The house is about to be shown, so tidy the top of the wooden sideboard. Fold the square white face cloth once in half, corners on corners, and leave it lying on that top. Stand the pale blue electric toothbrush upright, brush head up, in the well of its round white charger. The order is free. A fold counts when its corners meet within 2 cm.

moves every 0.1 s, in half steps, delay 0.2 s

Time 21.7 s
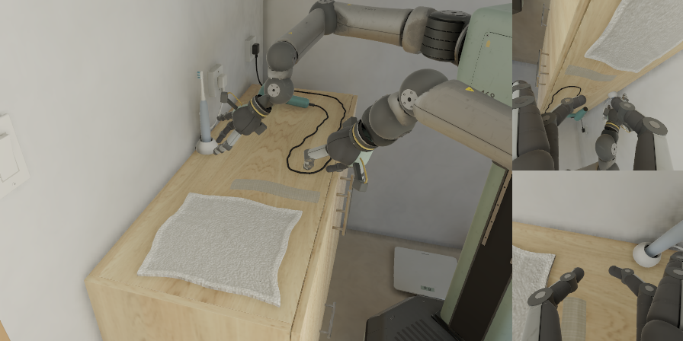C532 R476639505432573509503491600037t500470644i523602630m500525646r477602629e553567566 L536619444461576552408465482038t500530645i523402633m500474646r477402633e612572349

R485500461498496492500 L490530525459554534500
R486500462498496494500 L491528521461554531500e473470538
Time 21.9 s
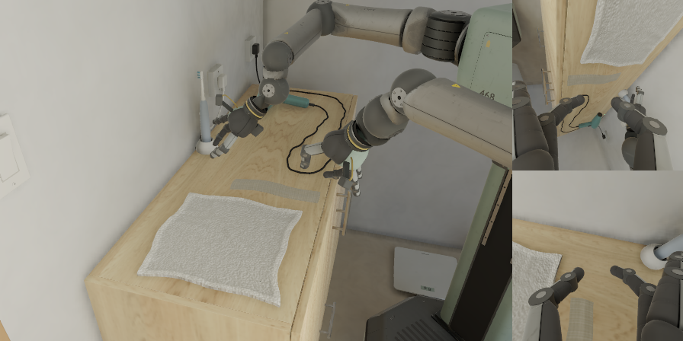C532 R474640501434575507500491600039t500470645i523601631m500527646r477602629e550567563 L535623447461578548412452507040t500530645i523400631m500473646r477400631e609569353

R486500462500496494500 L493526519460554529500e476464540
R486500462500494492500 L493526519460554529500
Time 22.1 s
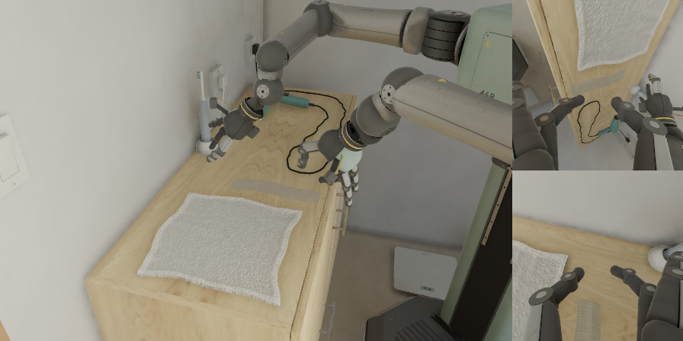C532 R472640497436577506499492600039t500470645i523601631m500527646r477602629e547566559 L533626449461581544423445532040t500530645i523398630m500472646r477398630e605566358

R486500462498494492500 L493528519458556530500
R486496464498496492500e484492463 L490522517458556528500
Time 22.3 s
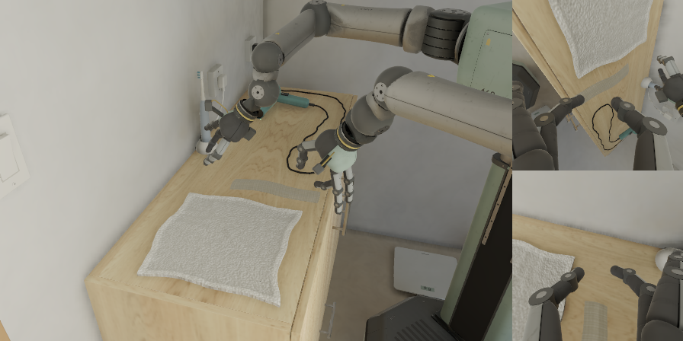C532 R470641492439579504496492600039t500470645i523601631m500527646r477602629e544567553 L532631452460583538443445561040t500530645i523398629m500472646r477398629e601561364

R486500464498496492500e481492462 L494526514457556526500
R486500462498496494500 L491524511457556526500
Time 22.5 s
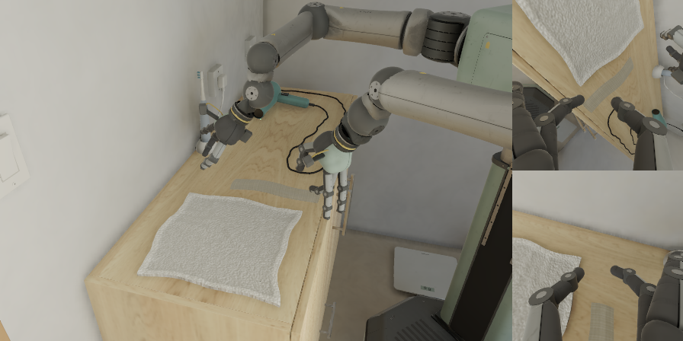C532 R468641489441580503495492600039t500470645i523601631m500527646r477602629e543566552 L530633453459584535458449575040t500530645i523398629m500472646r477398629e600559367

R486500462500496494500 L491524511457556524500
R486498464500496492500 L490518509458554522500
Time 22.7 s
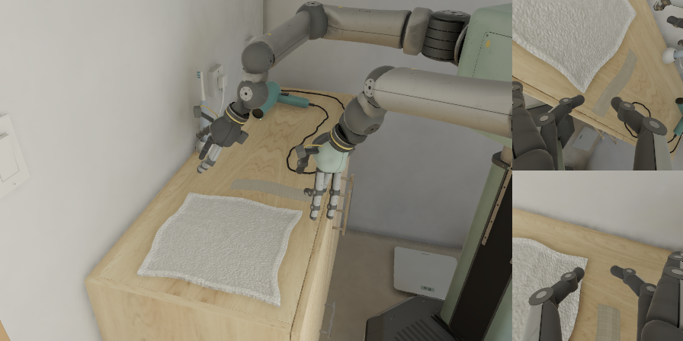C532 R466641485443582502493493600039t500470645i523601631m500527646r477602629e541565548 L529636455458586530480459589040t500530645i523398629m500472646r477398629e598556372

R487500468498496494500 L491516506460552519500
R491500475499496496500 L493514504465542516500
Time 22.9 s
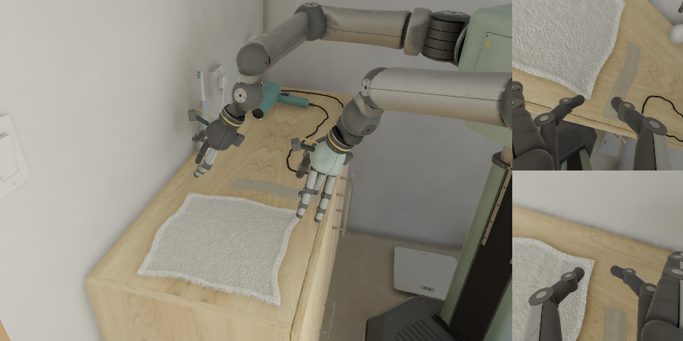C532 R464642481445584501491493599039t500470645i523601631m500527646r477602629e539565543 L527638456456586524503474597040t500530645i523398629m500472646r477398629e596553378

R495498481499496496500 L497510503474532511500
R498496486 L498504501486520508500
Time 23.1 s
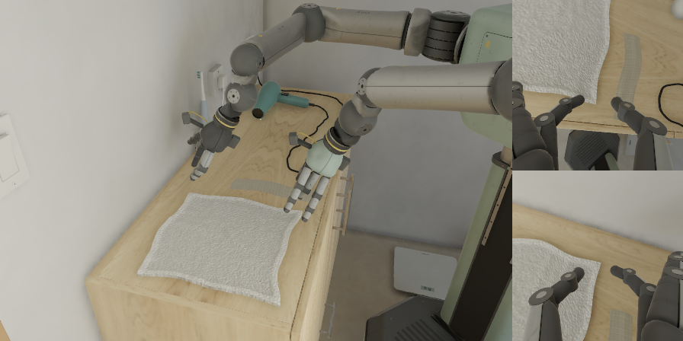C532 R463642477448585500490494599039t500470645i523601631m500527646r477602629e538565540 L526640456454587520524491597040t500530645i523398629m500472646r477398629e595550383

L502500499495508504500
hold
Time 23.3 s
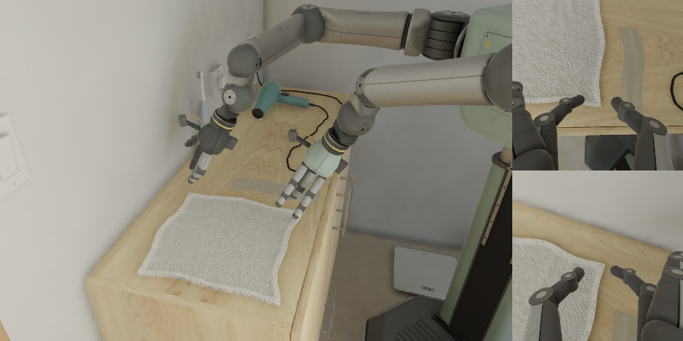C532 R462642475449586498488495599039t500470645i523601631m500527646r477602629e537565537 L525642457452586516538504592040t500530645i523398629m500472646r477398629e594548387

hold
hold
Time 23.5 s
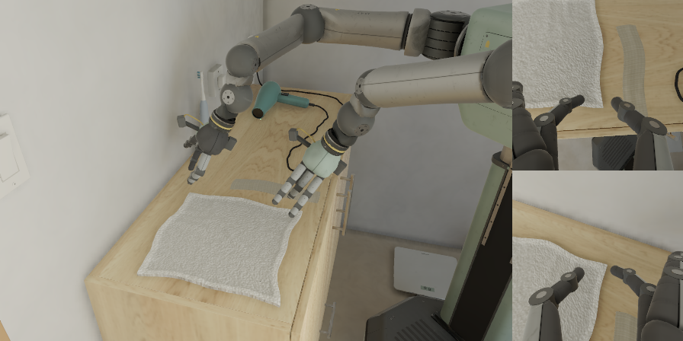C532 R461642475449586498488495599039t500470645i523601631m500527646r477602629e537565537 L525642457452586516540505592040t500530645i523398629m500472646r477398629e594547387

R502498499 L502498499
R502498499
L504496499
hold
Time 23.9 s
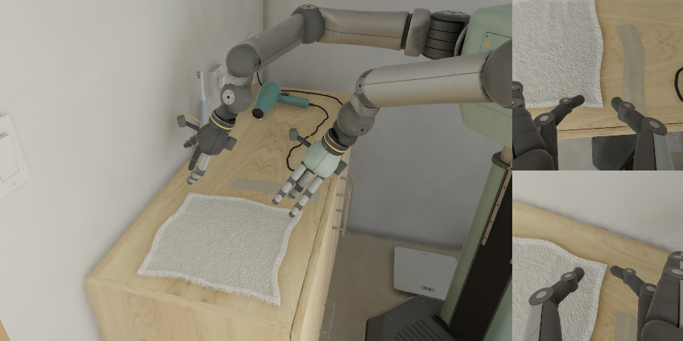C532 R461642475449586498488495599039t500470645i523601631m500527646r477602629e537565537 L525642457452586516539505592040t500530645i523398629m500472646r477398629e594547387

hold
Ri500502498
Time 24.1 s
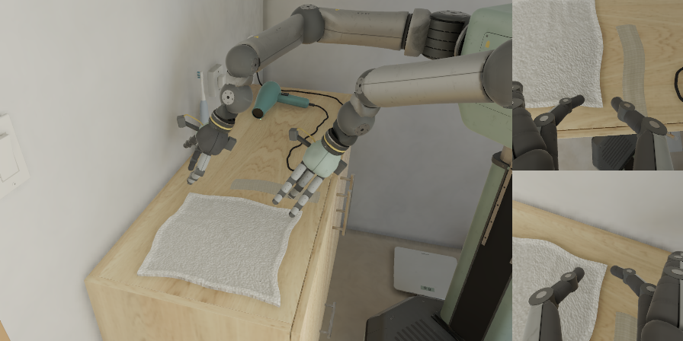C532 R461642475449586498488495599039t500470645i523601631m500527646r477602629e537565537 L525642457452586516539505592040t500530645i523398629m500472646r477398629e594547387

R501510498499500498500t500504500m500497501 L502510491498500499500t500497500m500503500
R500530492500500494500t500504499m500495499r500499501 L501530481497498497500t500496499i500500501m500506499r500500501
R499550488502502491500t500514496i500499500m500481494r500497503 L501550475496498493500t500486497i500503503m500521494r500503503
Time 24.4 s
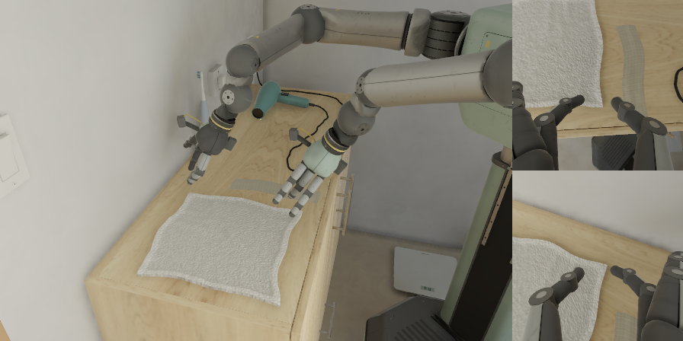C532 R461642475449586498488495599039t500470645i523601631m500527646r477602629e537565537 L525642457452586516539505592040t500530645i523398629m500472646r477398629e594547387

R498564486502502491500t500502500i500502498m500499500r500501500 L501564473495500491500t500498500i500499500m500501500r500499500
R499560490500500494500t500507499i500502498m500491498r500498501 L501562479498500492500t500494499i500501501m500508498r500501501
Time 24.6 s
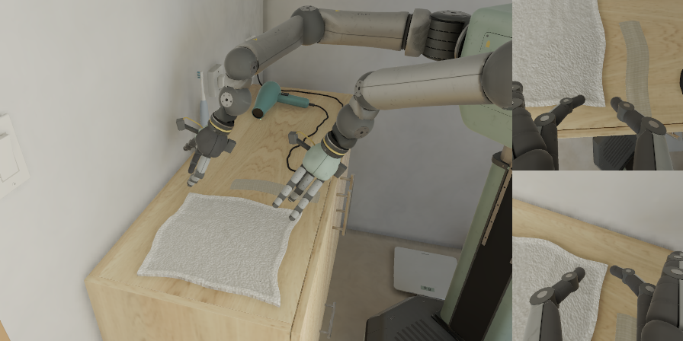C532 R461645474451587498488495599035t500472645i523600631m500525646r477602629e536566535 L525645455453587515539506592036t500528645i523398629m500474646r477398629e594549387

R503538497t500496502i500503498m500508503r500501499 L502548491t500504501i500499499m500491503r500499499
R506520500r500501499 L504530499t500503501
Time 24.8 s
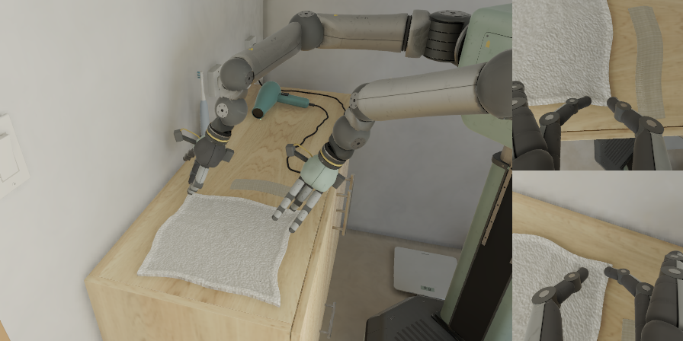C532 R461653472454589499488495599019t500479643i523598633m500516643r477602630e535569531 L525652452456589513539506592020t500522643i523398630m500485643r477399630e593553388

R504506501i500504496r500503498 L502512501i500497498r500497498
R500504500r500504496 L502508499t500504502
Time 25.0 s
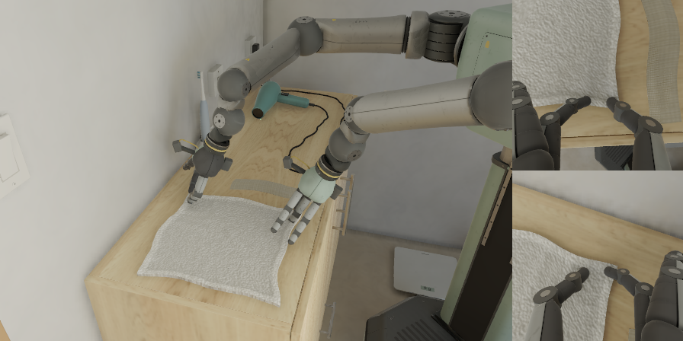C532 R460658472456590499488495599021t500479644i523598633m500517645r477599632e535571530 L524658451458590513539505592022t500522644i523399631m500483644r477399631e592556388

R498504499r500502498 L502506499t500505502i500498498m500496501r500498498
R498504499 Lt500506503m500495502
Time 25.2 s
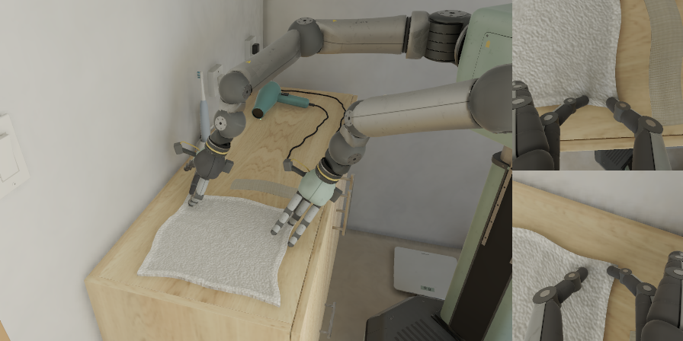C532 R461659472455589499488495599029t500476645i523600631m500522646r477601631e535572530 L524659451457590513539505592025t500522643i523399631m500479646r477399631e592557388

R500502500 L504504499t500507503
R500502500t500499500 Lt500508503m500495502
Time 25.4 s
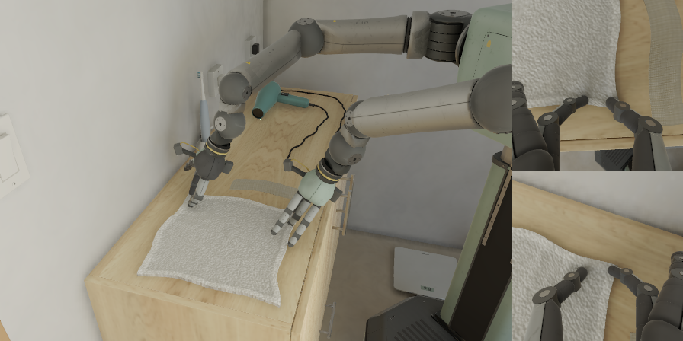C532 R460659472455589499488495599030t500475645i523602629m500523646r477602629e535572529 L524659451457590513539505592026t500522643i523397629m500479646r477398629e592557388

L504506499m500495501
Rt500498500 Lt500509502
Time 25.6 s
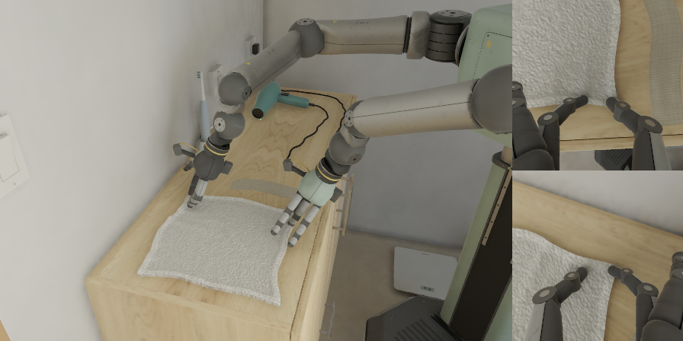C532 R460659472455589499488495599030t500475645i523602629m500523646r477603629e535572529 L524659451457589513539505592027t500522644i523397629m500477647r477397629e592557388

R502504499
L504506501t500509502
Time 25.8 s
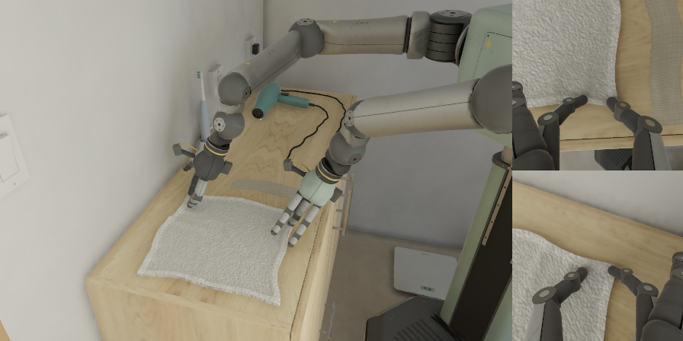C532 R460660472455589499488495599030t500475645i523602629m500523646r477603629e535572529 L524658451457589513539505592030t500523644i523397629m500476647r477397629e592557388

R502502501 Lt500509502
Rt500497501 Lt500509502
Lt500509502
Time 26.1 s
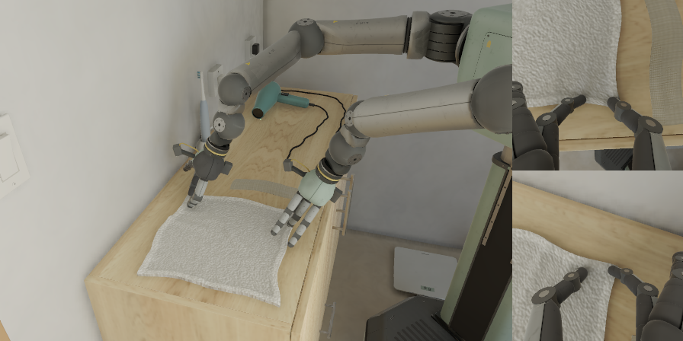C532 R460660472455589499488496599030t500475644i523602629m500523646r477603629e535573529 L524658450457589513539505592032t500524644i523397629m500475647r477397629e592557388

Lt500508502m500499500
Rt500502501m500497501 Lt500499501m500504500
Rt500504500m500496500 L505504503t500496501m500506500
Rm500495500
Rt500504500m500494500 L504504501498500501500t500496500m500506499
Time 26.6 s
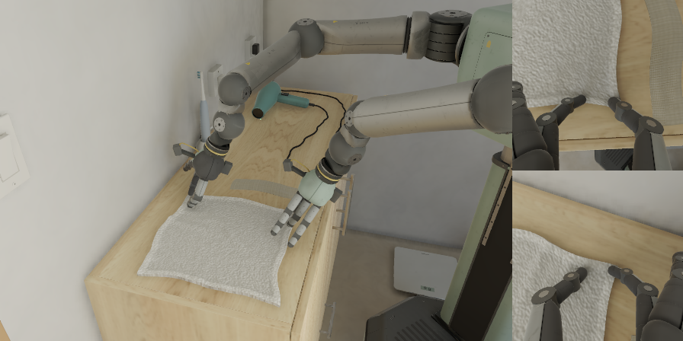C532 R460660472455589498488496599030t500475644i523602629m500523646r477603629e535573529 L524658450457589513539505592032t500525645i523397629m500475647r477397629e592557388

Rt500504500 Lt500495500m500506500
R502504501t500504500m500495500 Lt500495500m500506500
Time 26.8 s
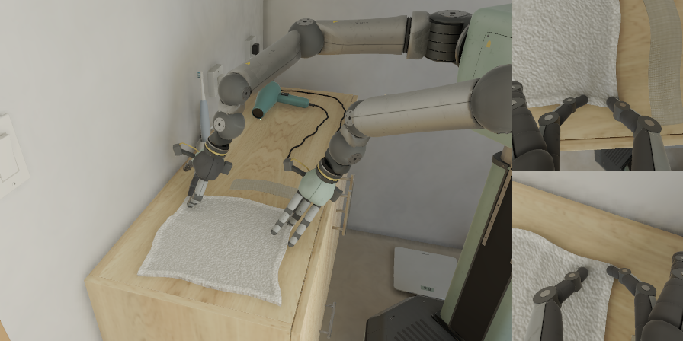C532 R460660472455589498488496599026t500477645i523602629m500521647r477603629e535573529 L524658451458590513539505592026t500522645i523397629m500478647r477397629e592557388

Rt500504500m500495500 Lt500495500m500505500
Rt500504500m500495500 Lt500495500m500506499
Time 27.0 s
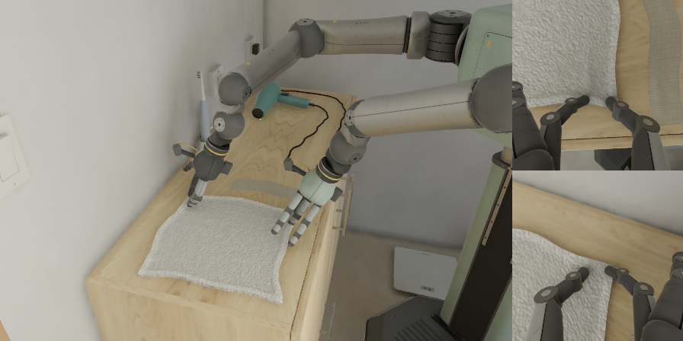C532 R460660472455589498488496599021t500478645i523602629m500518647r477603629e535573529 L524658451457589513539505592022t500521645i523397629m500481647r477397629e592557388

Rt500504500m500495500 Lt500495500m500506499
Rt500504500m500494500 Lt500495500m500506500
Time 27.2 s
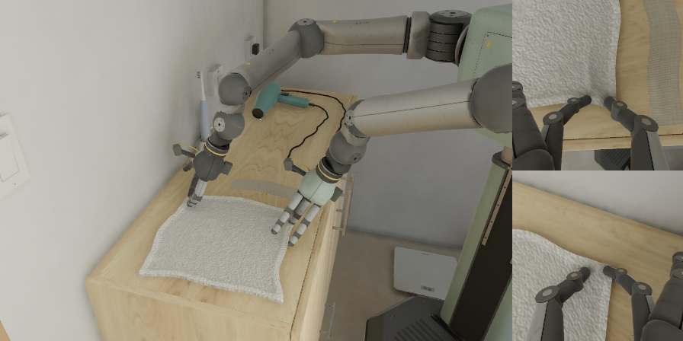C532 R460660472455589498488496599018t500480645i523602629m500515647r477603629e535573529 L524658451457589513539505592017t500518645i523397629m500484647r477397629e592557388

Rt500504500m500494500 Lt500495500m500505500
Rt500504500m500494500 Lt500495500m500505500
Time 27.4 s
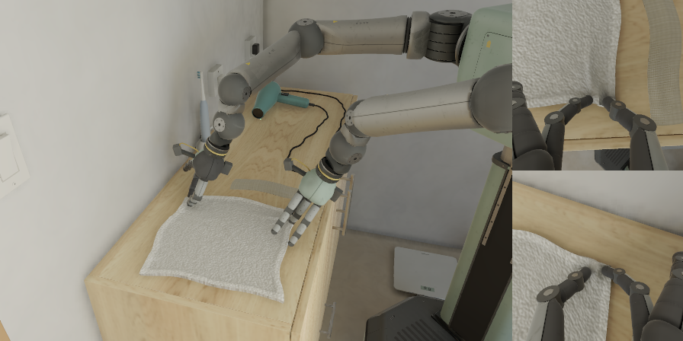C532 R460660472455589498488496599012t500482645i523602629m500512647r477603629e535573529 L524658451457589513539505592011t500515645i523397629m500487647r477397629e592557388

Rt500504500m500494499 Lt500495500m500506499
Rt500504500m500494499 Lm500506499
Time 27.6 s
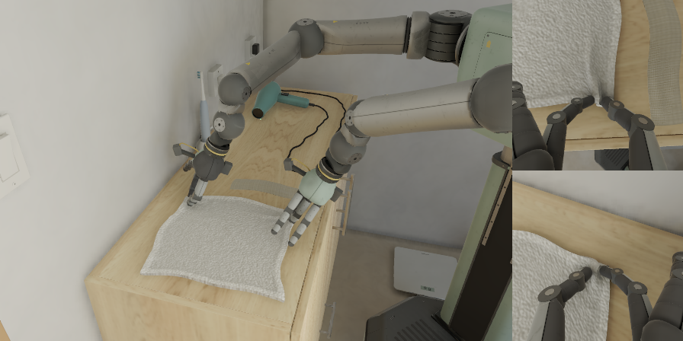C532 R460660472455589498488496599009t500483645i523602629m500510647r477603629e535573529 L524658451457589513539505592007t500514645i523397629m500489647r477397629e592557388

Rt500505500m500494500 Lt500495500m500507499
Rt500499500 L503506497t500501500
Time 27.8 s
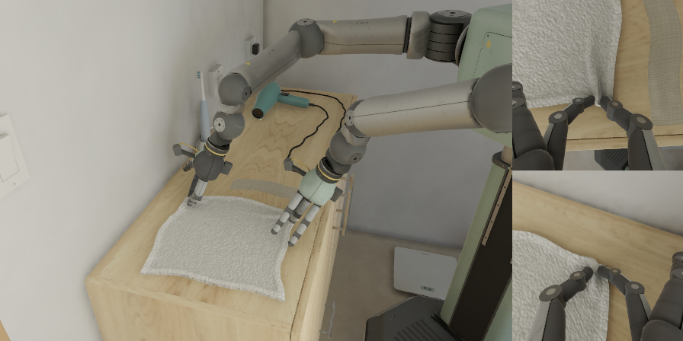C532 R460660472455589498488496599005t500484645i523602629m500507647r477603629e535573529 L524658451457589513539505592004t500512645i523397629m500490647r477397629e592557388

Rt500502499m500497498 Lt500497499m500506498
R501504502t500507498i500498502m500491496r500497502 L503506497t500493497i500504504m500512495r500504504
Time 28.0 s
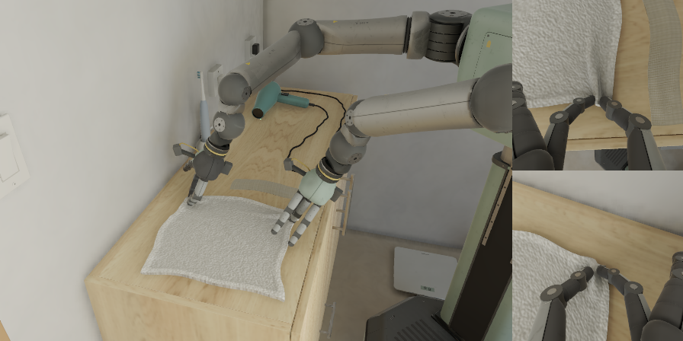C532 R460659472455589498488496599003t500485645i523602629m500505648r477603629e535573529 L524658451457589513539505592003t500511645i523397629m500491648r477397629e592557388

Rt500510497i500495505m500489494r500494505 Lt500491497i500506505m500513494r500506505
Ri500494505r500494505 Li500506505r500506505
Ri500494505r500494505 Li500506505r500506505
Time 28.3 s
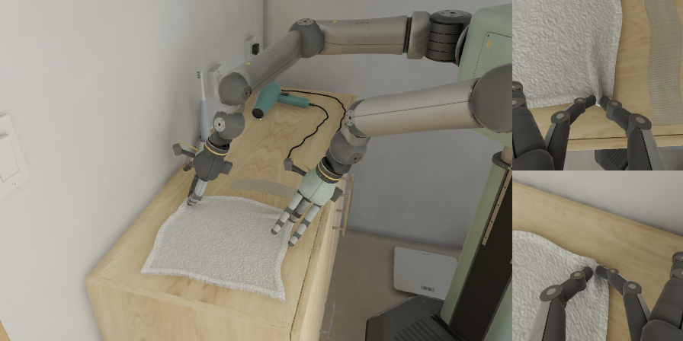C532 R460660472455589498488496599002t500485645i523602630m500505647r477601630e535572529 L524658451457589513539505592002t500511645i523399630m500492648r477399630e592557388

Ri500494505r500494505 L503504497i500506505r500506505
Ri500493505r500493505 Li500506505r500506505
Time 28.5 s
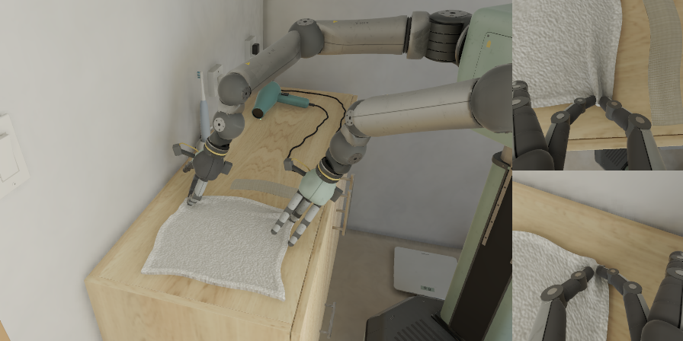C532 R460660472455589498488496599002t500485645i523599632m500505647r477598633e535572529 L524658451457589513539505592001t500511645i523402633m500492648r477402633e592557388

Rr500493504 Li500507505r500507505
Ri500494504r500493504
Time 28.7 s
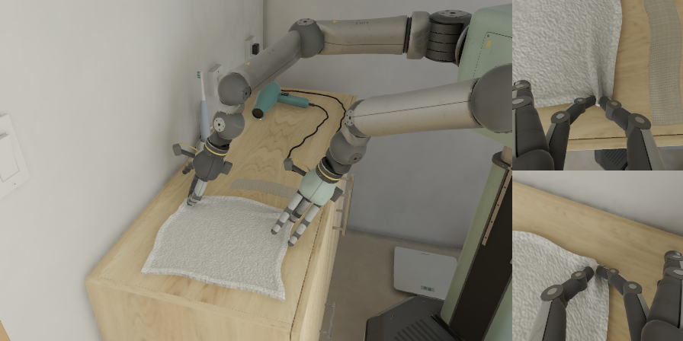C532 R460660472455589498488496599002t500486645i523595635m500505647r477594636e535572529 L524658451457589513539505592001t500511645i523405636m500492648r477405636e592557388

R501490498i500494504r500493504 L502492493
R500468492i500493504r500493504 L503472487i500502501r500502501
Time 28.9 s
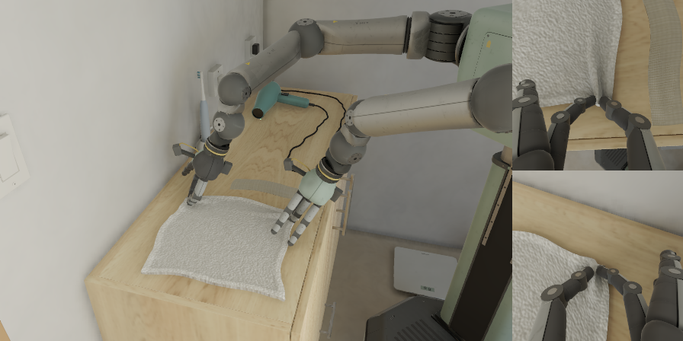C532 R460659472455589498488496599002t500486645i523591638m500505647r477591638e535572529 L524658451457589513539505592001t500511645i523408638m500492648r477408638e592557388

R498446478501500502500i500495503r500493504 L499448480i500502501r500502501
R499428467500500506500r500493503 L497430472502500501500i500502501r500502501
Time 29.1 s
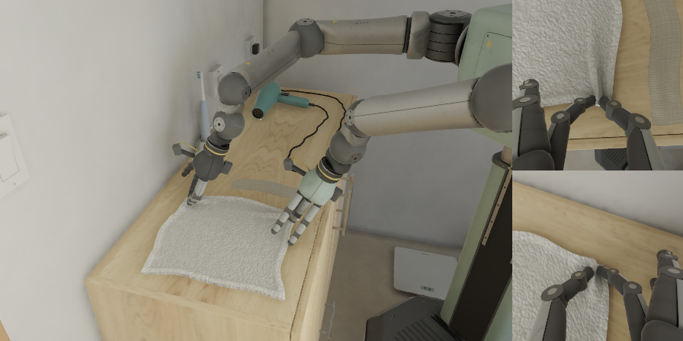C532 R460658472456590499488495599001t500486645i523588641m500505647r477586641e535571529 L524657450457590513539505592001t500511645i523411640m500492648r477411640e593555387

R498426455498500509500i500497501 L496428462i500503502r500503502
R493434444496500509500i500498501 L493434452502500501500i500503502r500503502
